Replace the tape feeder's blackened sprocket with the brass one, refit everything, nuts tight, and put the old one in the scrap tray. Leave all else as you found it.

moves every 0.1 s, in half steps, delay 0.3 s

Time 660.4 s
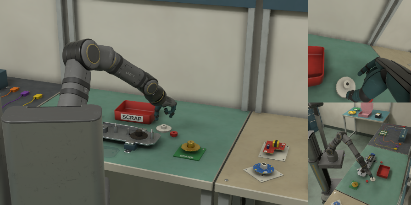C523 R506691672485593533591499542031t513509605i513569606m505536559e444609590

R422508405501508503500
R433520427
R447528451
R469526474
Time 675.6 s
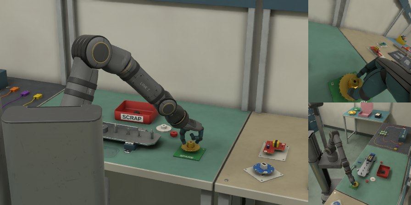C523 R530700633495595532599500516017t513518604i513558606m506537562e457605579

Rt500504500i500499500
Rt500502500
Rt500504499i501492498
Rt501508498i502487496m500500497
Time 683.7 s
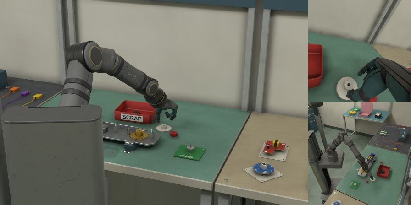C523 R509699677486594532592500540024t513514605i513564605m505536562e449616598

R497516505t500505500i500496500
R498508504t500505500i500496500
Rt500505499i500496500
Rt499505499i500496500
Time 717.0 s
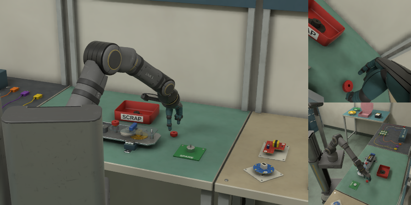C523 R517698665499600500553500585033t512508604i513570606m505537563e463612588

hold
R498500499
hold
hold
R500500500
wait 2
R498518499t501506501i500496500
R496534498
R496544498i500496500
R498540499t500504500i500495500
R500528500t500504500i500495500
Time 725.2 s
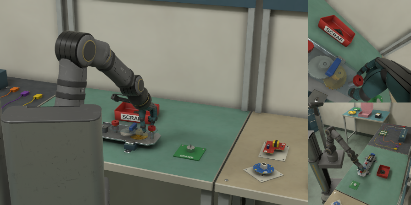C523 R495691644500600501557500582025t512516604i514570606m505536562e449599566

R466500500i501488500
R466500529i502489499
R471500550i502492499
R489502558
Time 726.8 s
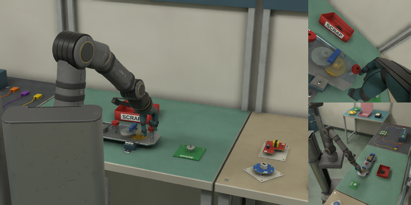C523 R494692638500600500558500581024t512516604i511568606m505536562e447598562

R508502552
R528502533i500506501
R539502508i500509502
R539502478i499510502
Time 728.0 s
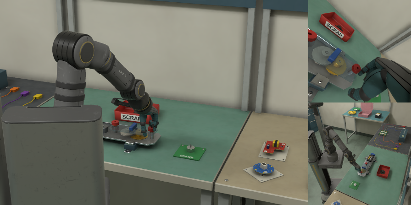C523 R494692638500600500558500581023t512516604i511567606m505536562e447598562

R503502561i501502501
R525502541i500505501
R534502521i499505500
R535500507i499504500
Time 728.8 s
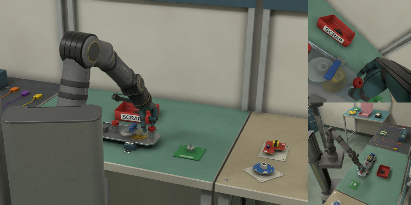C523 R495692648500600500558500582021t512516604i513563605m505536562e451600569

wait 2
R501498503500502500500t500503500i500498500
R501498503500504500500t500505500i500496500
R499500502500506500500i500496500
R500500500500506500500t500504500i500496500
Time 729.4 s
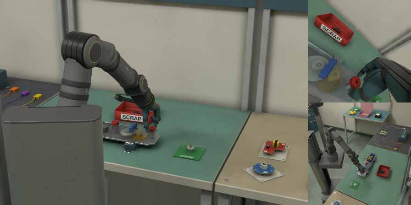C523 R497692647500600500558500582021t512516604i513563605m505536562e452600569

R500500500500508500500t500504500i500496500
R502500501500512500500t500504500i500496500
R500500500498520499500t500499500i500496500
R500500500498528499500t501507498i501494498
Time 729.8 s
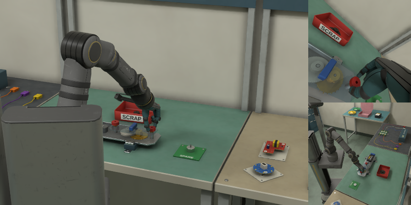C523 R496692647500600500560500580014t512521604i513559605m505536562e451600569

R500500500500534500500t503524492i503478492m500500498
R502500501500538500500t504531486i505471486m501500497
R502498501500540500500t504526490i504475490
R503498499500540500500t506529487i505472487m500500497
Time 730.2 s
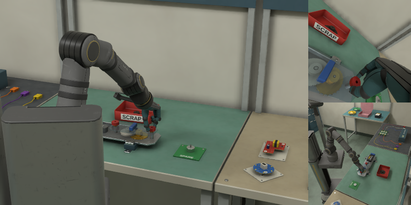C523 R496692647500600500569500573011t512523604i513556605m505536562e449600570

R503498499500534500500t506532484i505469484
R504498497500526500500t507535481i506466481m500500497
R504498497500520500500t508538478i506463477
R504498497500516500500m500500497
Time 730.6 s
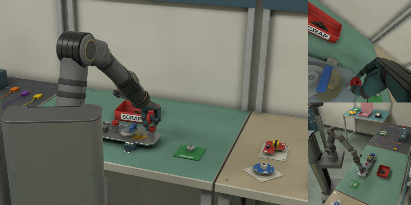C523 R496692648500600500582500557008t511525604i514555605m505537558e448601573

R505498496500514500500
R505498496498514499500t510538478i506464478m500500498
R505498496498516499500
R505500496500518500500
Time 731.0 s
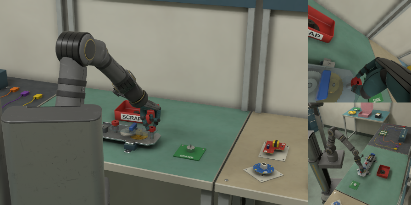C523 R496692648500600500588500548007t509526603i515554605m505537555e447601574

R501498498500496500500t512538478m500501499
hold
hold
hold
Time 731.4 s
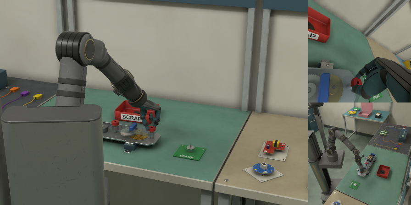C523 R496692648500600500591500542007t508526603i515554605m505537554e447601575

hold
R500500500
hold
hold
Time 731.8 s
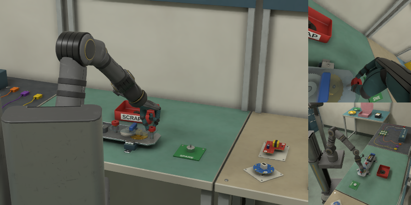C523 R496692648500600500589500546007t511526604i514554604m505538553e447601574

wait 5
R501498498500500500500t508530486i504472486
R502498496500498500500t503511497i501490497
Rt500499500i500501500
R502494496t500499500
R501480498502502501500t500499500i500501500
R502460496505506503500t500499500i500501500
R498434492512512507500t500494500i500504500m500500501
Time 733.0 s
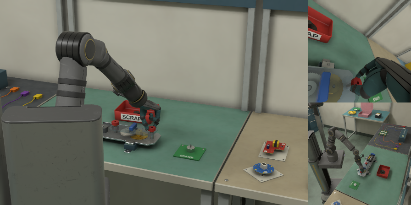C523 R496692648500600500588500547011t512524604i514557605m505538553e447601574

R494414485520516509500t500487500i499512500m500499505
R487404473526518512500t501483500i499517500m500500505
R483404461530520512500t501482500i499519500m500500505
R478406452532522513500t501485500i500514500m500500505
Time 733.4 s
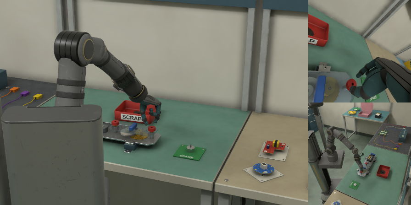C523 R496684647498600506590499543019t512518604i514562605m505537554e446599568

R474414447529522514500i499506500
R475426450526518512500t500496500i500501500m500500503
R479442459518514510500
R487464474511508506500
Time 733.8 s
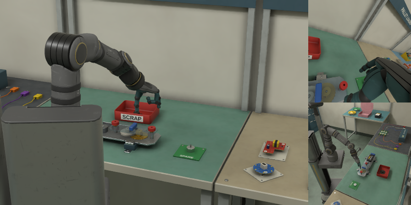C523 R492669641493597523595499532047t513499604i513581605m505537561e443598551

hold
hold
hold
hold
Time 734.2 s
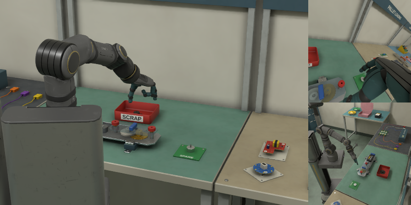C523 R489661636491594532597500526048t513498604i513580605m505537562e441599541

hold
hold
hold
hold
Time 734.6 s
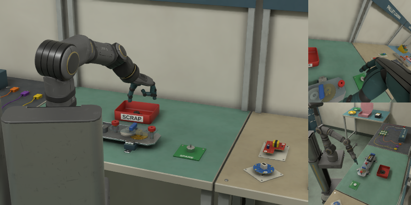C523 R489661636491594532597500526048t513498604i513580605m505537562e441599541

hold
hold
hold
hold
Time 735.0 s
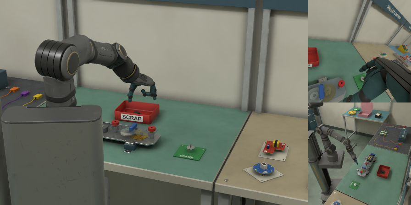C523 R489661636491595531597500526048t513498604i513580605m505537562e441599541

done
